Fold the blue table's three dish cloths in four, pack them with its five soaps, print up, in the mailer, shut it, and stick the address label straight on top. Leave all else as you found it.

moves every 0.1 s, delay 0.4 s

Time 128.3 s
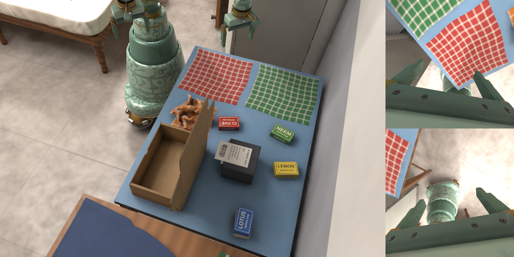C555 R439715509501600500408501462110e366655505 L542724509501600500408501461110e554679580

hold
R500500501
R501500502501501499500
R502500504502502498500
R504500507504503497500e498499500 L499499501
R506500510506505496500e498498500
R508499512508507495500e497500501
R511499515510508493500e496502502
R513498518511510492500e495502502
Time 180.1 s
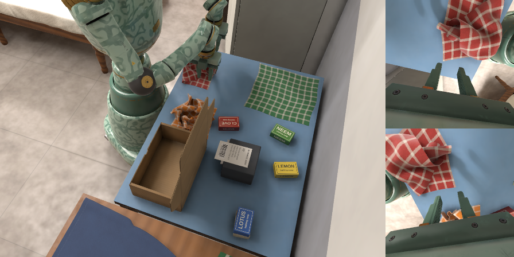C555 R510747483500600500594500466035e456700434 L519746523500600501405500531035e517689595

R500502500500500500495 L500502499500499499495
R500505501 L500505499500496499500
R500509502 L499510498500492500500
R501513502e495506507 L499514497499490500500
R501515502 L499516496499488500500
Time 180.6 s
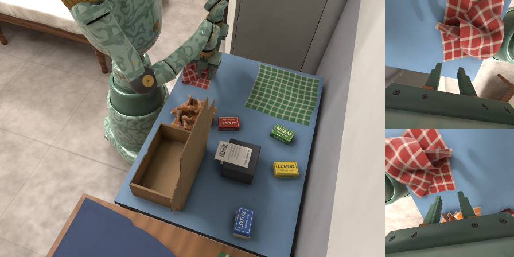C555 R510747484500600500594500466035e457700435 L519747523500600501406500534034e516690594

R500516503 L500516496500487500500
R500515503 L500516496500488500500
R500514503 L499515497500489500500
R500510502 L499511498500491500500
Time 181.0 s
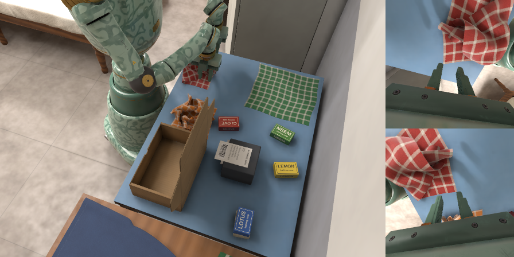C555 R511752484500600500594500466030e456702438 L519752522501600500402501522030e514692593

R500506501 L499507499499494500500
R500503500 L500504499
hold
hold
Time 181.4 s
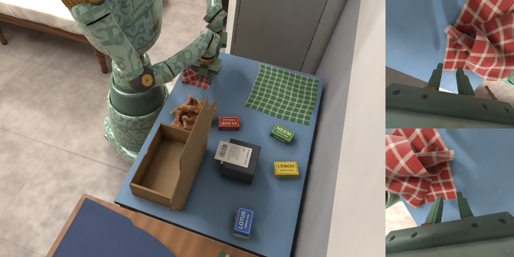C555 R511758486500600500594500466030e455703440 L519759520500600500400500504030e511695591

hold
R500500500
R500501500 L500501500
R500502501 L500502500
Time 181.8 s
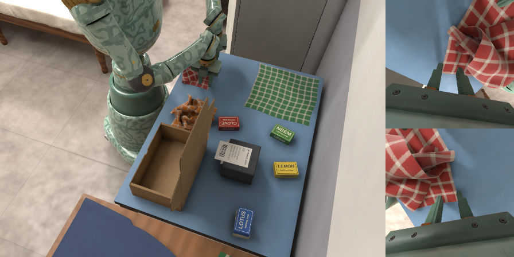C555 R511760486500600500594500466030e455703440 L519760520500600499400500501030e511696591

R500503500 L499503500
R500503500 L499503500
R499502500 L500502500
R499502500 L500502500
R500503500 L500503500
R500503500 L499503500
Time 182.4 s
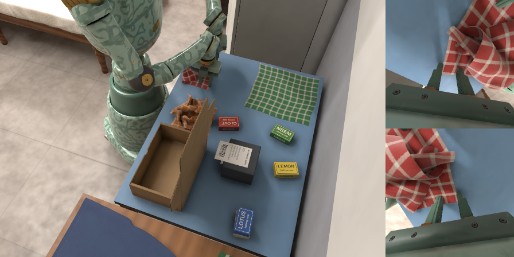C555 R511761486500600500594500466030e455704440 L519762520500600499400500501030e510696591

R500502500 L499502500
R499503500 L499503500
hold
hold
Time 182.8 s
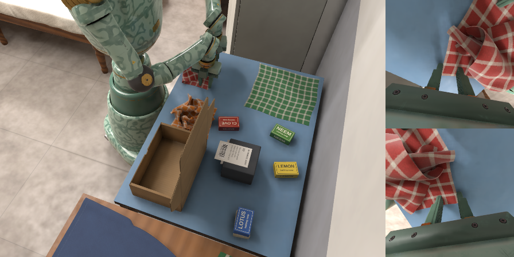C555 R511762486500600500594500466030e454704441 L519763520500600499400500501030e510697591

hold
R500502500501500500490 L500503501500500500490
R500502500501500500490 L500502501500500500490
R499502500500500500490 L499502500500500500490
R499502500500500500490 L500502500500500500490
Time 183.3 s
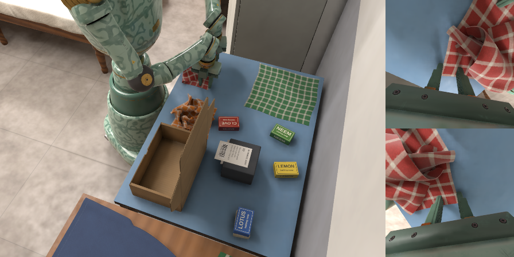C555 R511762486500600500594500466030e454704441 L519763520501600499400501501030e510697591

R500502500500500500494 L500503500500500500490
R500502500500500500494 L500503501500499500494
L500502501500499500494
hold
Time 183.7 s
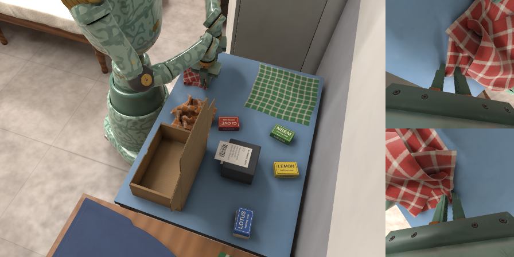C555 R511762486500600500594500466011e454704440 L519763520501600499400501501012e510697591

R499503500
hold
L500503501
R500502500
hold
L500502501
hold
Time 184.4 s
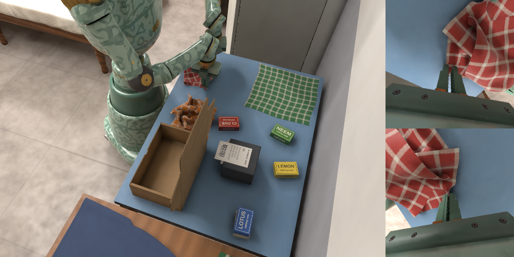C555 R511762486501600501594500466002e454704440 L519763520501600499400501500007e510697591

hold
L500503501
hold
R499503500
L500502501
hold
R500502500
L500503501
hold
hold
R499503500 L500502501
hold
L500503501
R500502500
hold
hold
R499503500 L500502501
hold
hold
R499502500 L500503501
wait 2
R500503500 L500502501
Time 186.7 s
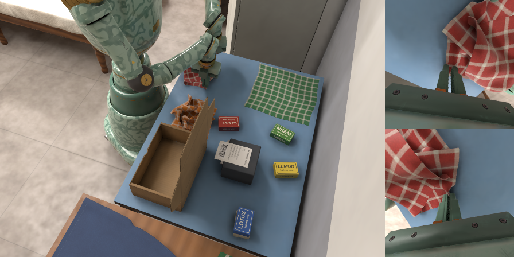C555 R511762486501600501594500466002e454704440 L519763520501600499400501500007e510697591

hold
hold
L500503501
R499502500
hold
hold
L500502501
R500503500
hold
L500503501
hold
R500502500
hold
hold
L500502501
R499503500
hold
L500503501
R500502500
hold
R500503500
L500502501
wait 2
R499499499 L501498501500502500500
R499494498 L502493502501503500500
R499485497 L503486502501505501500
R499478495499501501500 L504479501500507501500
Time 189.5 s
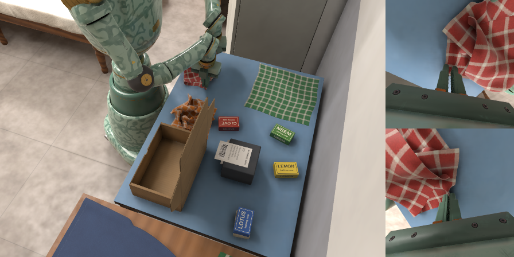C555 R511762486500600501594500466002e454704440 L519763520501600499400501500007e510697591

R499481495 L504480501500506500500
R500491498500500500500
L500498500500501500500
L499500500
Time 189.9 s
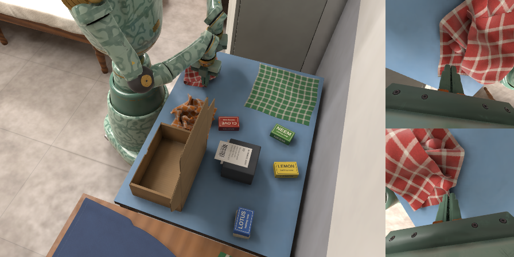C555 R511757485500600500594500466002e454703439 L520759520500600500400500506001e511695591

hold
hold
hold
L500499500500498500540
L501499500500495500540
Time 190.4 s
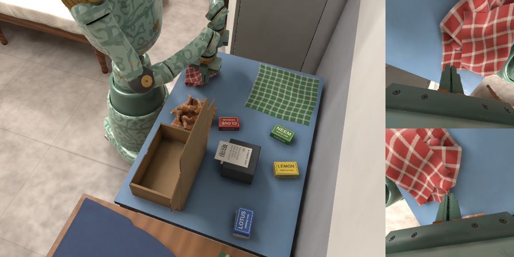C555 R511754484500600500594500466002e455702437 L521755520500600500401500510001e514693592

L501498500500490500540
L501498500500486500510
L502498501500485500500
L502498501500484500500
L502498500500483500500
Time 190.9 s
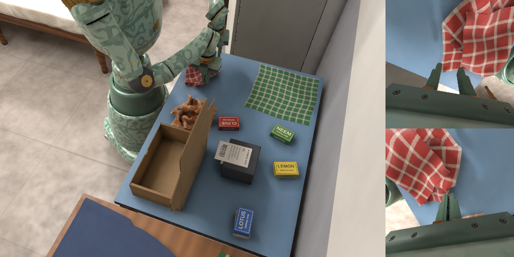C555 R511754484500600500594500466002e455702437 L521754520500600500400500505041e514693592

L502498500500483500500
L502498501500484500500
L502498501501484500500
L502497501501484500500
